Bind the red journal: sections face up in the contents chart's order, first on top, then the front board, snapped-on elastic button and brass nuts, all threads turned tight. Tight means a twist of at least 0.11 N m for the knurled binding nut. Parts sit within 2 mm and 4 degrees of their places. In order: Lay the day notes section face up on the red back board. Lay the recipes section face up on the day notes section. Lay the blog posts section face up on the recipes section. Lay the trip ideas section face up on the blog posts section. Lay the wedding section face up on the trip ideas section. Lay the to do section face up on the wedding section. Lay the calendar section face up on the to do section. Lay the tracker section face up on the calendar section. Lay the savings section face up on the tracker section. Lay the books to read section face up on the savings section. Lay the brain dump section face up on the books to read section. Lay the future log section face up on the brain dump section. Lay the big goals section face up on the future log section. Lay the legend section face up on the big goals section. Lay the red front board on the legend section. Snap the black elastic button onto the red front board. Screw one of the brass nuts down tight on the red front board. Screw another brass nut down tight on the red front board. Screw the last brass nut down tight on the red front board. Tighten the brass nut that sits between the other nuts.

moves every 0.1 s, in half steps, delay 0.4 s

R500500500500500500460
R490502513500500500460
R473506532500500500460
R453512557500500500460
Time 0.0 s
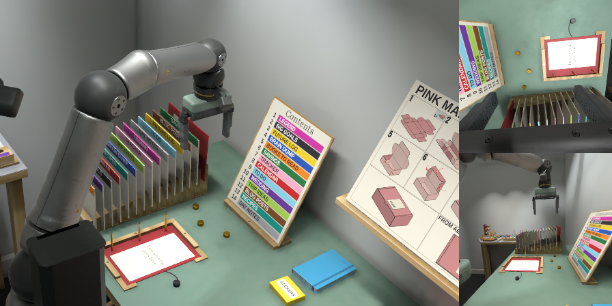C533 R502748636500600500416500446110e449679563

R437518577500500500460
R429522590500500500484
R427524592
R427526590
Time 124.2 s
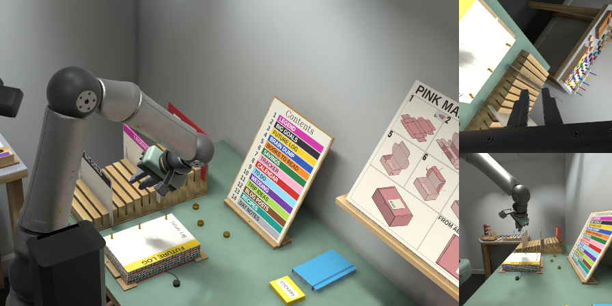C533 R459768621440572535422438495017e437673555

R449498567489462454500
R446506573491464456500
R451512567494470463500
R463516555496480475500
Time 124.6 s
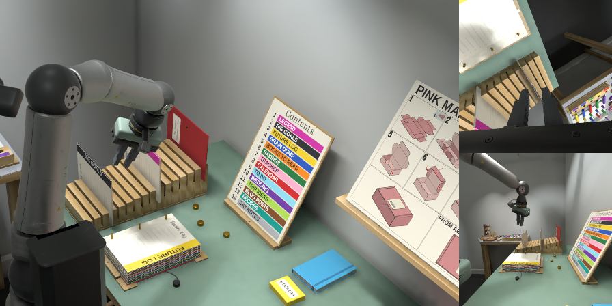C533 R449763633464592514409469472017e428672554

R478514535498488488500
R492508515
hold
hold
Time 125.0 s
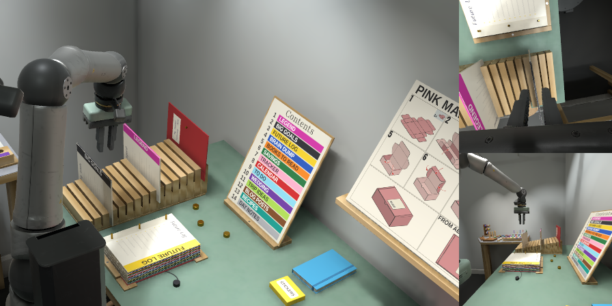C533 R437764649494600501414496449017e423675565

hold
R489510519500500500496
R476526537
R471556544
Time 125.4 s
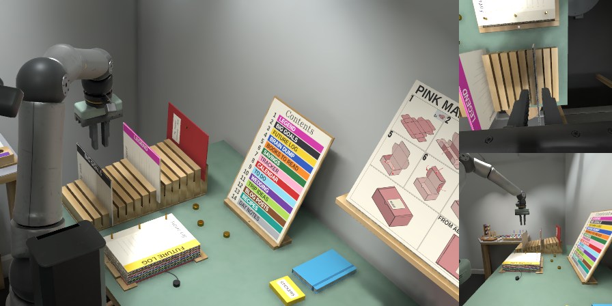C533 R434766654500600500417500445017e421677570

R476576537
R484576522
R493564507
R498550500
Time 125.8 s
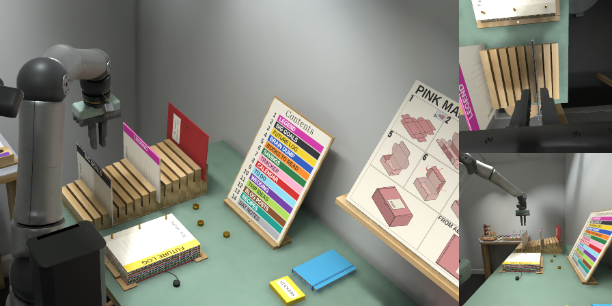C533 R432769658500600500417500445013e420678574

R500538500
R502520500
R502506500
hold
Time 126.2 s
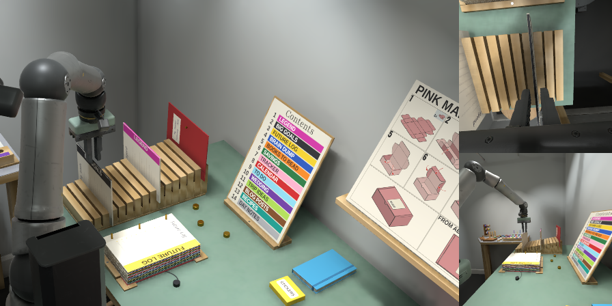C533 R428784663500600500417500445013e419684583

hold
R500500500500500500487
hold
hold
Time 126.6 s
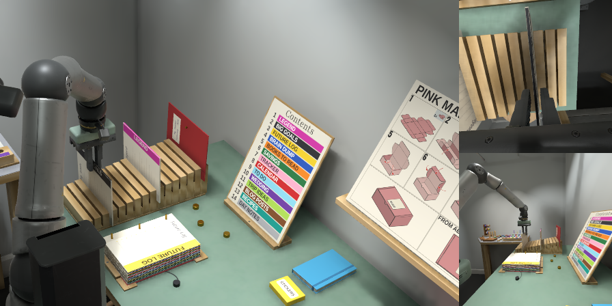C533 R428790663500600500417500445013e419685585

hold
R500484498
R500456498
R505424493
R511396483
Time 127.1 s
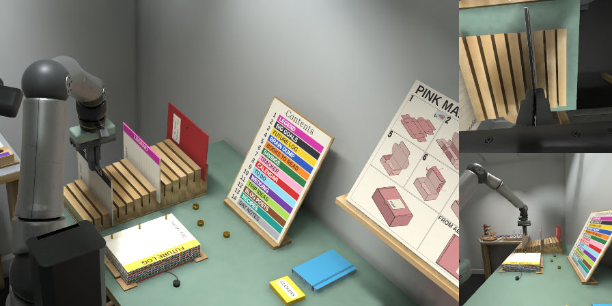C533 R428790663500600500417500445002e419685585

R519382471
R526384460
R537396445500502502500
R549414429501506508500
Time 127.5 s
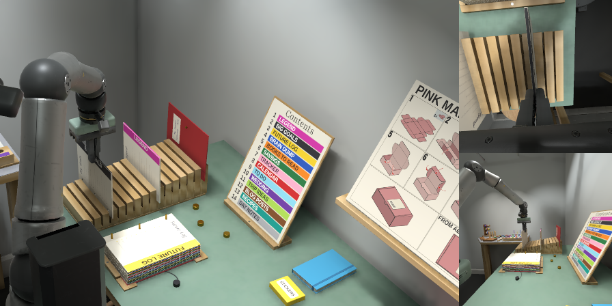C533 R429781662500600500417500445002e419683581

R555440421503516519500
R557468422505528531500
R553490429508534542500
R548504439509538548500
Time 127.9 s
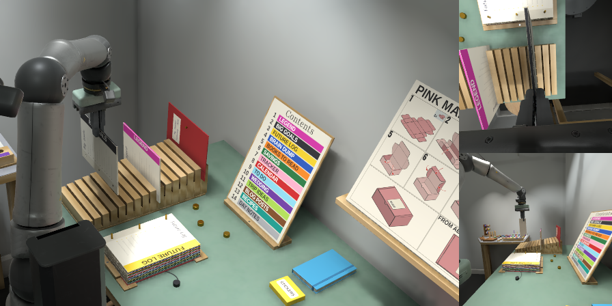C533 R434755653499600500416500445002e421675566

R542516448509542550500
R539522455510542550500
R539526457510542550500
R541528460509542550500
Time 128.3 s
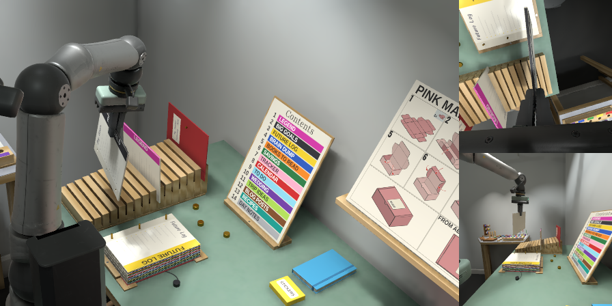C533 R447747636478597507410482461002e425671551

R540534462509540550500
R540540462510540550500
R542546464511542548500
R542552464509540548500
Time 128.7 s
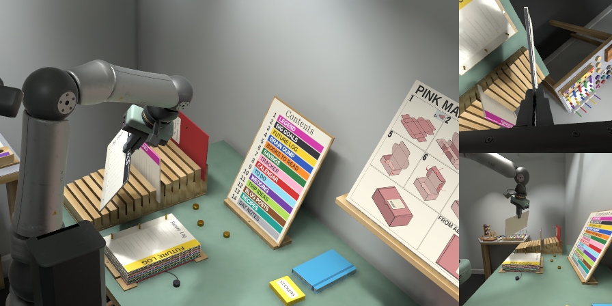C533 R456751625448581527415449488002e430670547

R540562466509538548500
R539576470509538546500
R534588475508534542500
R527602482507528535500
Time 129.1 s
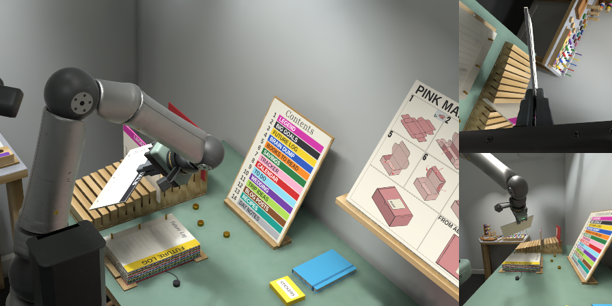C533 R465760617434554552440420506002e439673554

R520610489504522527500
R511610494503516519500
R505592497502510512500
R502562500501506506500
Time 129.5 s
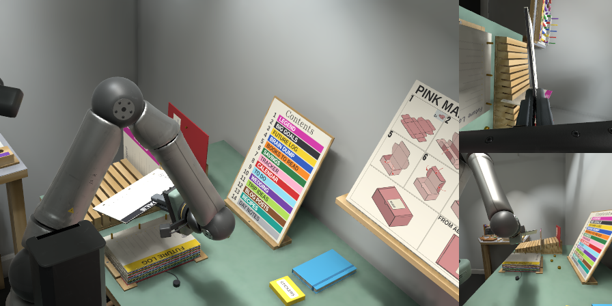C533 R474779609439524576478403512002e467691570

R498532500
R498512500
hold
hold
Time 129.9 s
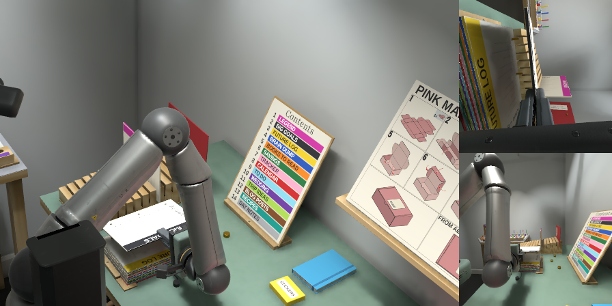C533 R476801608445514582492401511002e483709577

hold
hold
hold
hold
R500502500
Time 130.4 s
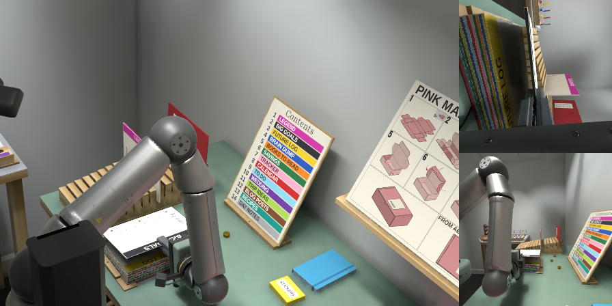C533 R476804608446514583492401512002e484711578

R500504500
R502506500
R502508500
R500510500
R500508500
R500508500
R500508500
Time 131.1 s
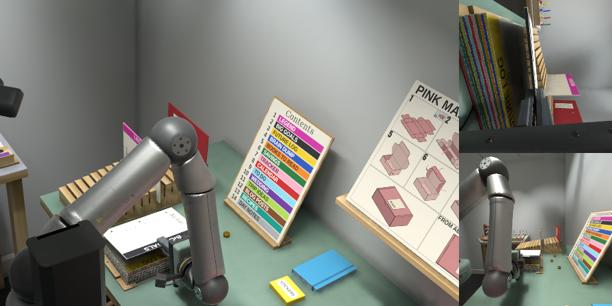C533 R476805608446514583492401512002e484711578

R500508500
R500508500
R500508500
hold
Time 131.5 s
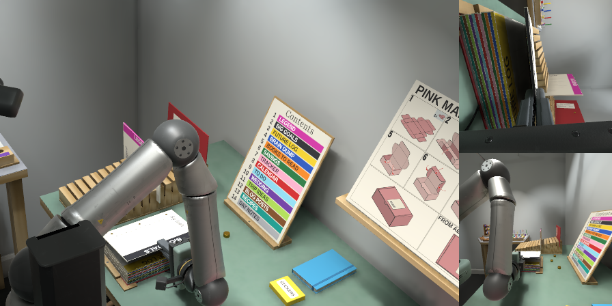C533 R476807608446514583492401511002e485713579

hold
hold
R500500500500500500514
hold
